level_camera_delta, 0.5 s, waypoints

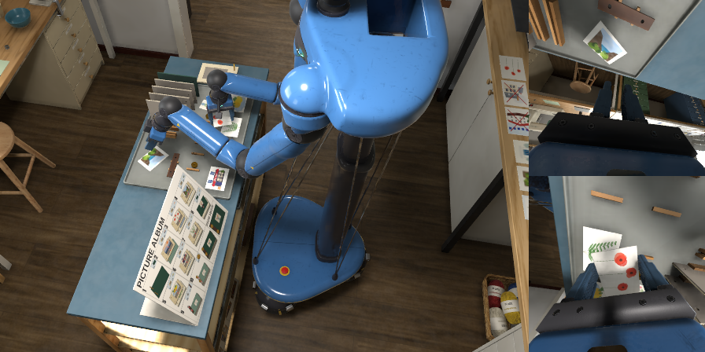R -162 1442 1200, 0 100 5, -98 1 -22, 71. L -403 1352 1006, -47 88 1, -1 0 -100, 22. Base. Camera 1510, 0 84 54, 100 -1 0

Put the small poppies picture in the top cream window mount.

R490477671504429501498 L554489649500513500500 B500500500
